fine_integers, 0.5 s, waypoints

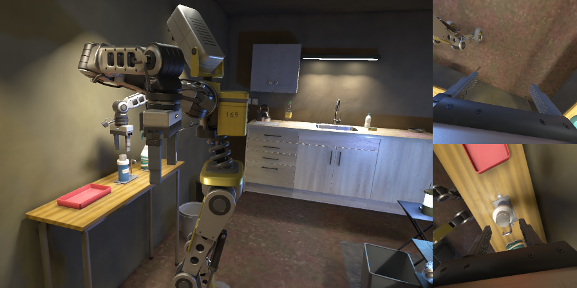R 481 -196 174, -1 0 -100, 93 -37 0, 59. L 57 571 343, 0 0 -100, 0 100 0, 110. Base. Camera -85 1093 517, 7 -97 -22, -100 -8 4
48088,-19636,17360,-26036,-17555,80,5901,5715,57143,34290,-2,-31416,1,11000,0,0,0

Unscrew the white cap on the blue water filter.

47749,-19291,14808,-26673,-16573,14,5501,5712,57145,34292,-3,-31416,0,11000,-6,0,-1
